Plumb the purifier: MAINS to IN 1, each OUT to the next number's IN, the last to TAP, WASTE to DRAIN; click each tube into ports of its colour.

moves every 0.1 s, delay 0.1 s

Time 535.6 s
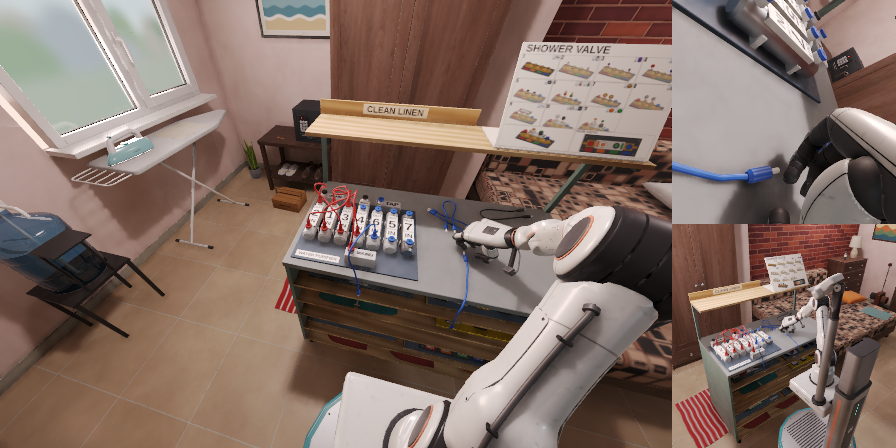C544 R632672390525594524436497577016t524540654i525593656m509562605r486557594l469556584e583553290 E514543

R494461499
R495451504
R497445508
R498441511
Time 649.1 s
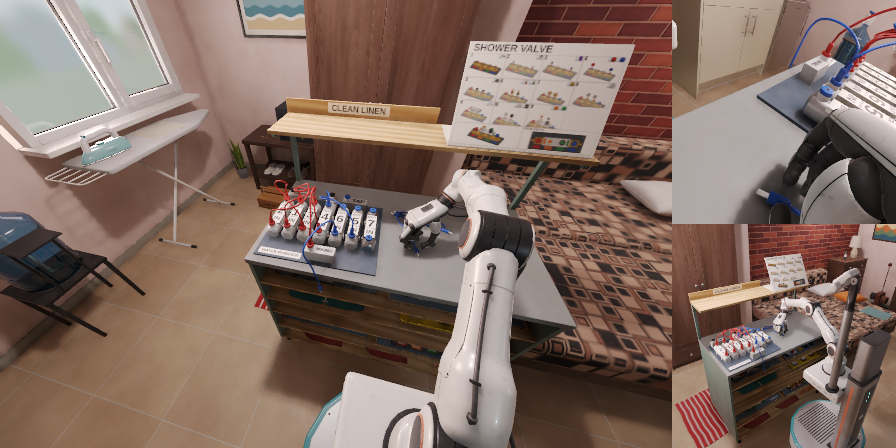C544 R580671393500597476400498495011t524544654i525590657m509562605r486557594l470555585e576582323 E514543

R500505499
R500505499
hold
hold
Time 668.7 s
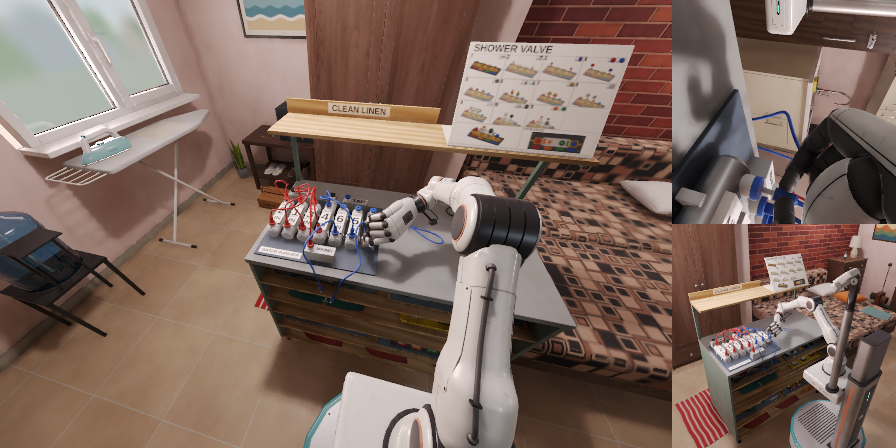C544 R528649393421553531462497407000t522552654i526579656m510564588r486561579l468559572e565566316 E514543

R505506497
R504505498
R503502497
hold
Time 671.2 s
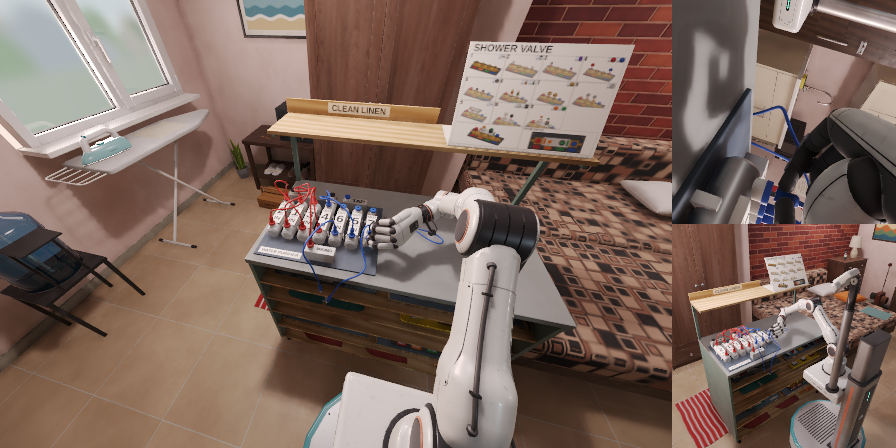C544 R531651393413536533462494407000t522552654i527579657m510564588r486561579l468559572e570572319 E514543

hold
R500502498t505516492i502485491
R499499499t502505498i501494498
R498496499499500501500t500499500i501500500
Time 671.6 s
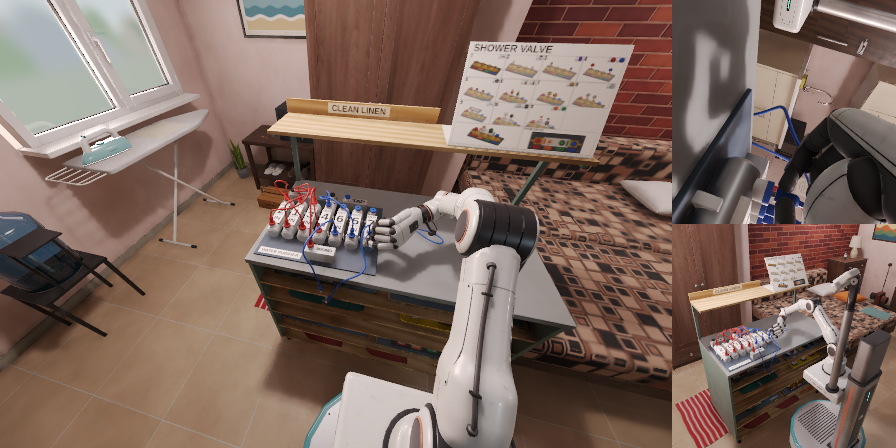C544 R531651393413537533463494407000t522552654i526579657m510564588r486561579l468559572e570572319 E514543

R497493499498500501500t500499500i501501500
R496491500497500502500t500498500i500502500
R496490501t500498500i500503500
R496492500498499501500t500495500i499507500m500499503r500499502l500499502
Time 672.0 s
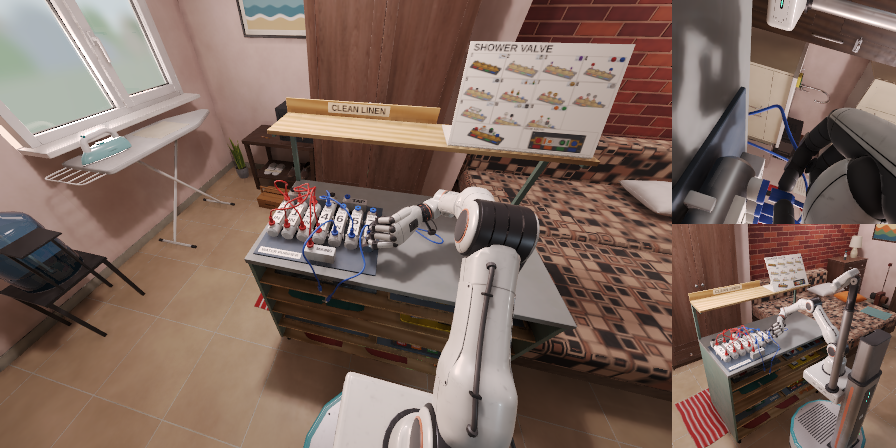C544 R529649393412536532463491408002t522549654i527581657m510564588r486561579l468559572e569572319 E514543

R497493500497499501500t501495500i498507499m500499508
R498495500498500501500t502496500m500499508r500497509l501497507
Rt502500500i499501500m499500509r500498506l501499504
Rt501502500m499500508r500496506l502498508
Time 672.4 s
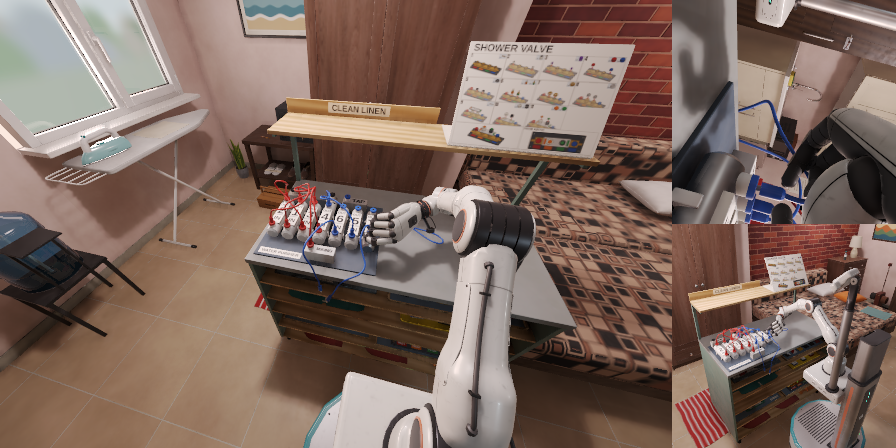C544 R528646393412537530463488408010t523544654i525588656m509563596r486558585l468557577e569572319 E514543

Rm500500503r500498505l501499506
Rt500504500i500497500m500499505r500500507l501499506
Rt501504500i501495500
Rt500504500i500495500
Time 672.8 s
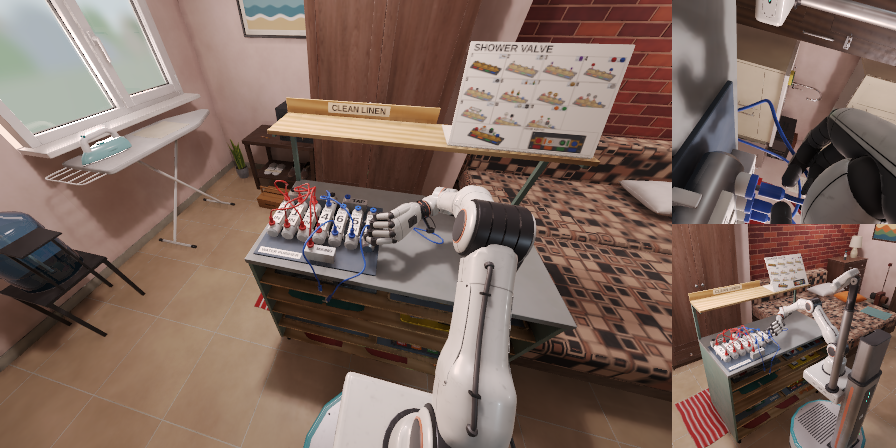C544 R528646393412536530463488408005t524547654i525587657m509562603r486557592l469556584e569572319 E514543

Rt500503500i501494499
Rt500498500i501494500
Rt500497500i501495500
Ri500495500
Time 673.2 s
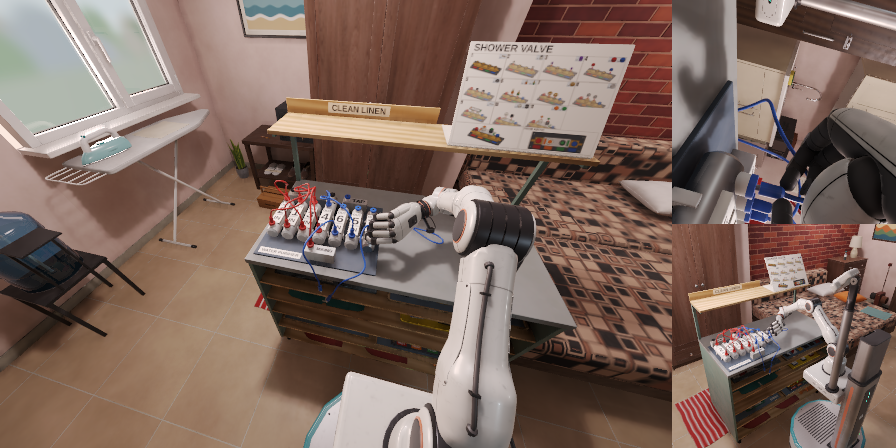C544 R528646393412536530463488408001t524549655i526580657m509561605r486557594l470556585e569572319 E514543

Rt500501500i500499499
Rt500505499i500497498m500501498r500500498l501500498
Rt501507498i501495497m500500495r500500496l501500496
Rr500500496
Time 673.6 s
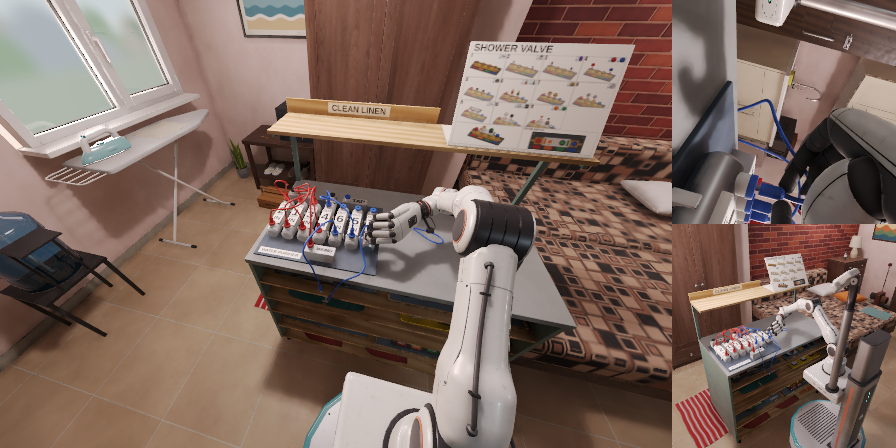C544 R528646393412536530463488408000t524548655i526579657m509562605r486557594l470556584e569572319 E514543

Rm500500495r500500496l501501496
Rm500500496r500500496l501501496
Rm500500496r500501496
Ri501495498m500500496r500501496l500501497
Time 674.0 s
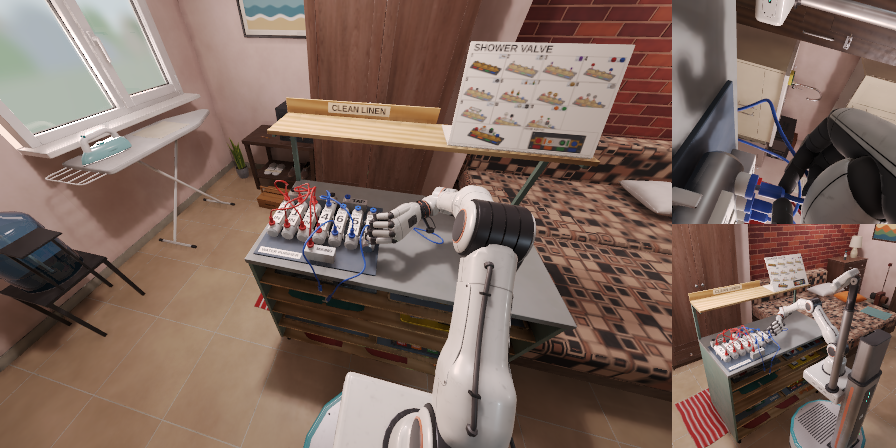C544 R528646393412536530463488408000t524550654i526578656m509562598r486557587l470557578e569572319 E514543

Rm500500496r500501496l500501497
Rt501505499m500500496r500501496l500501497
Rt501505498
Rt500504498i500497498m500500501r500500501l501499501
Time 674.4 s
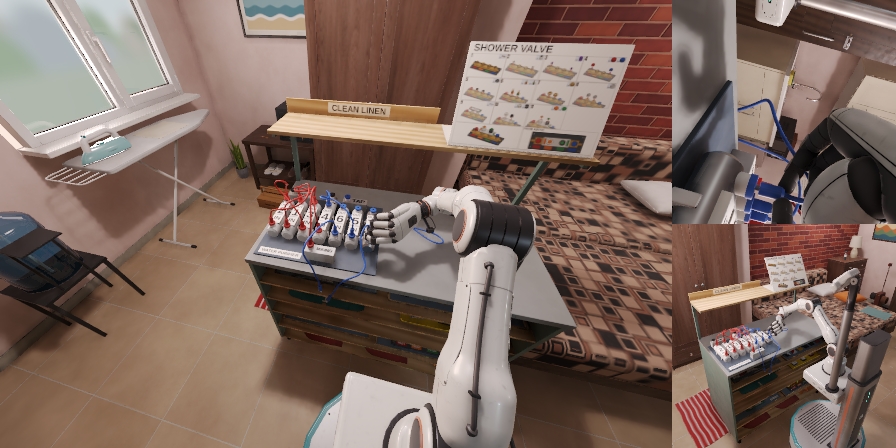C544 R528646393412536530463488408000t524550654i526578657m509562593r486558583l470558575e569572319 E514543

Rt500501499i499502499m500500503r500499503l501497504
Rt500499500i499506500m500500510r500499509l501498508
Rl500500506
Rt501499501r499500506l500500505
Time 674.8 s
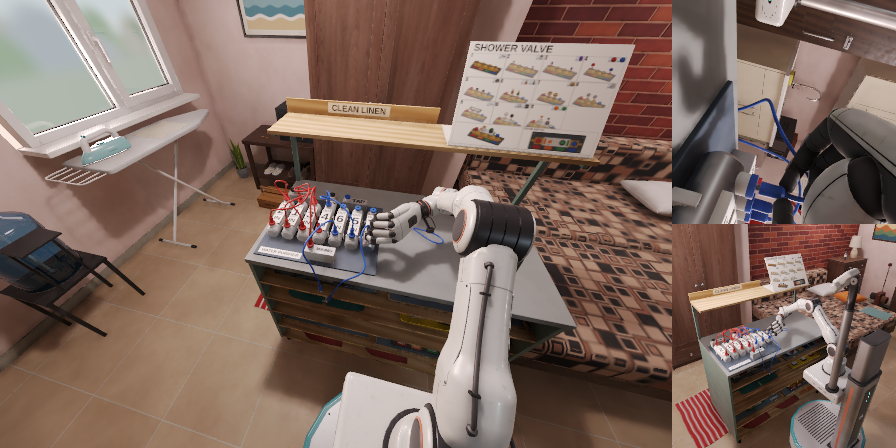C544 R528646393412536530463488408000t524550654i526581656m509561596r487557587l470555579e569572319 E514543

Rm499500503
R501499498m499500503r500500503l500500502
R503499498m500500503l500500501
Rm500501502r500500501
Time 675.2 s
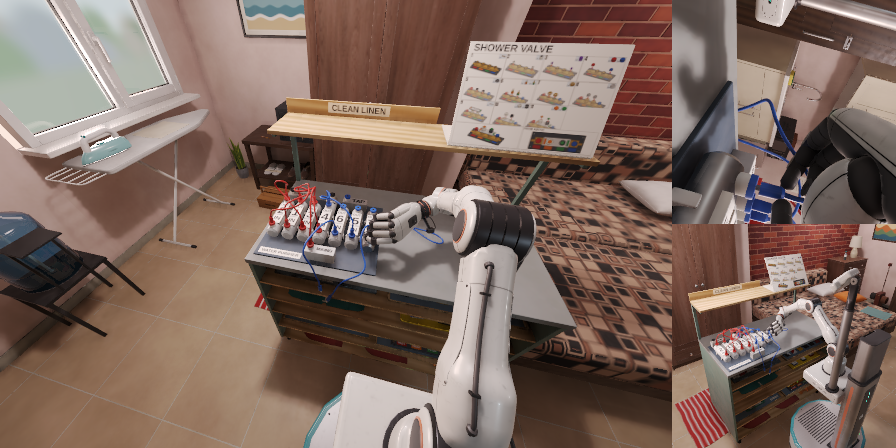C544 R529646393412536530463488408002t524549655i525584657m509561604r486557593l470556584e569572319 E514543

hold
hold
Rt500506500i501495500
hold
Rt500500499i501495500
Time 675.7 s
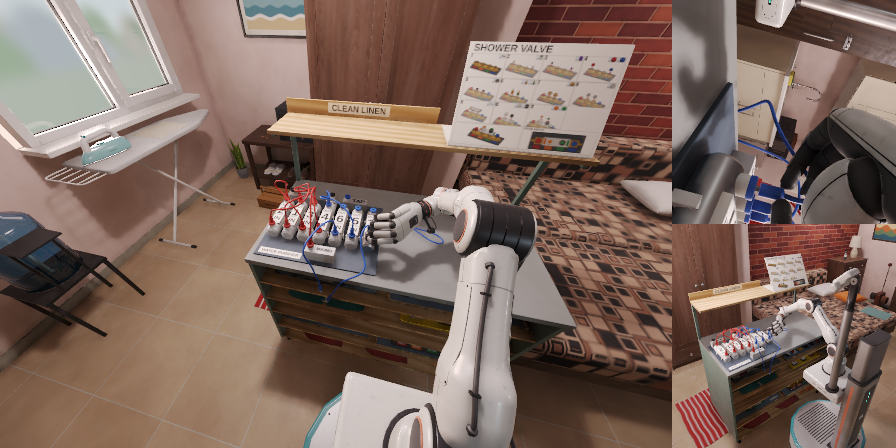C544 R529646393412536530463488408000t524551655i526582657m509562605r486557594l469556584e569572319 E514543

Rt500500499i500499499
Rt501503498i500497498m500500499r500500499l501500499
Rt501507497i500495497m500500495r500500496l501500496
Rt501508497i501494497
R500500498m500500495r500500496l501501496
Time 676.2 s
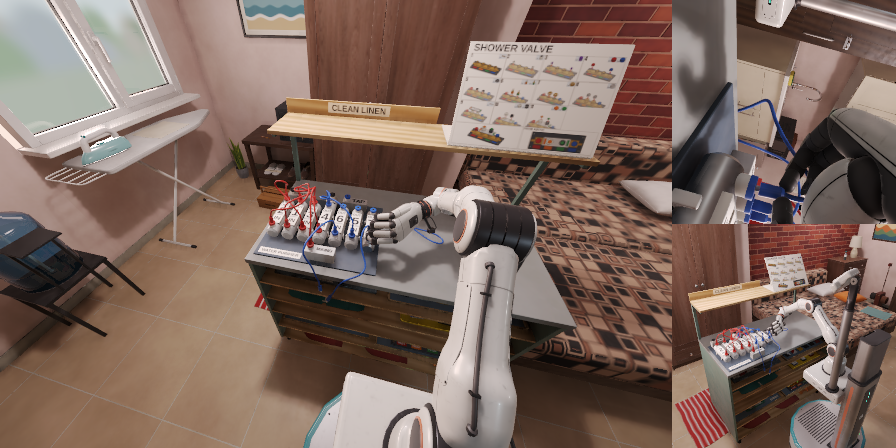C544 R529646393412536530463488408000t524552655i526580656m509562602r486557591l470556582e569572319 E514543

Rt501507497i501494497m500500496r500500496l501501496
Rm500500496r500500496
Rm500500496r500501496l500501497
Rm500500496r500501496l500501497
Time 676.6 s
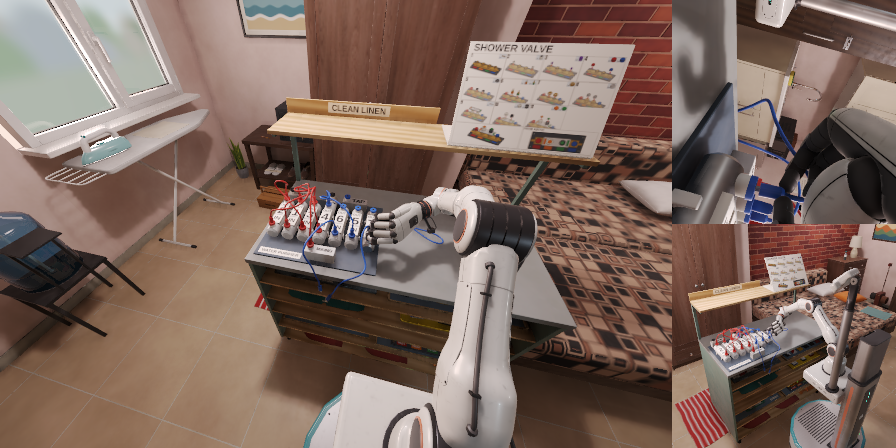C544 R529646393412536530463488408000t524552654i526579656m509562596r486557586l470557577e569572319 E514543

Rm500500496r500501496l500501497
Rt502506498i501495498m500500498r500500498l500500499
Rt501502499i500499499m500500503r500499503l501499502
Rt501499500i500503500m500500511r500499506l501498508
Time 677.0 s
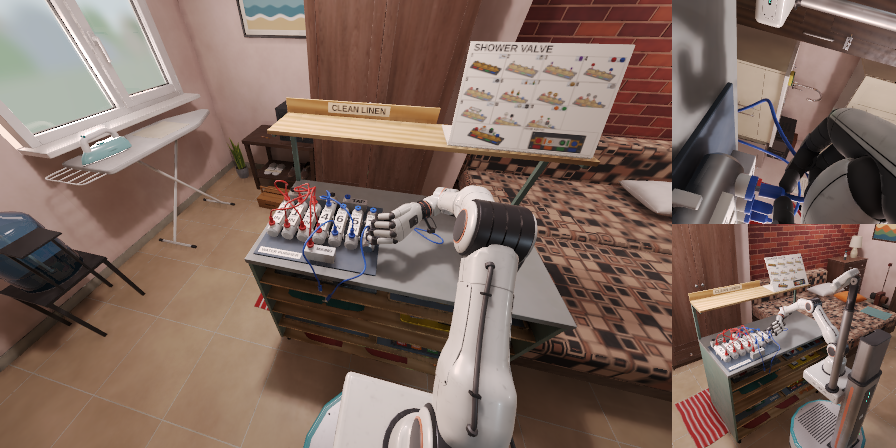C544 R529646393412536530463488408000t524552654i526579656m509562593r486557583l469558575e569572319 E514543

Rt501497500i500504500
Ri499504500r500500503l500499505
R500499499m500500503r500500503l500500503
R501499499m500500502r500500503
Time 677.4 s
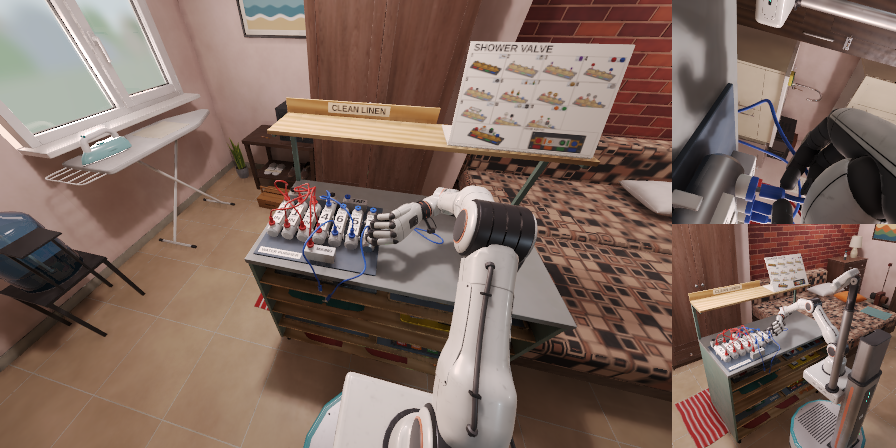C544 R529647393412536530463488408002t524549655i525584656m509562603r487556589l470556582e569572319 E514543

R502499499r499500503l500500502
R502499498t501500500i500499500r499500502
Rr500501502
Rt500501500
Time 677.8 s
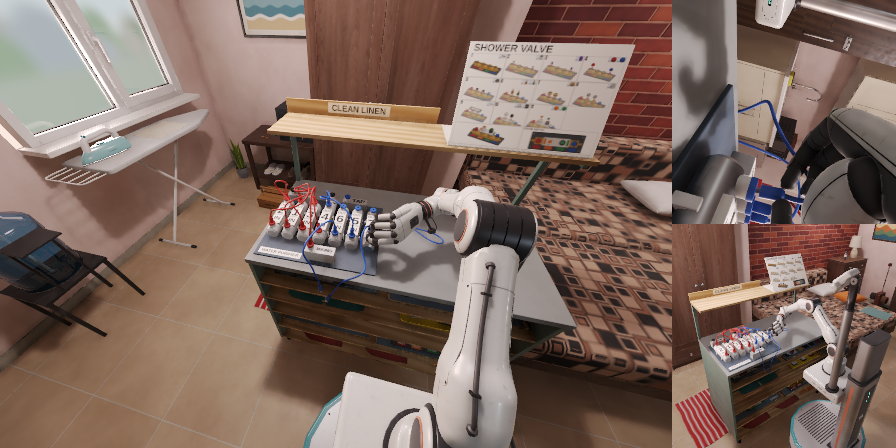C544 R530647393412536530463488408003t525549655i525584657m509562605r486556592l470556585e569572319 E514543

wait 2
Rt499500500i501495500
hold
Ri501495500
Rt501500500i500499500
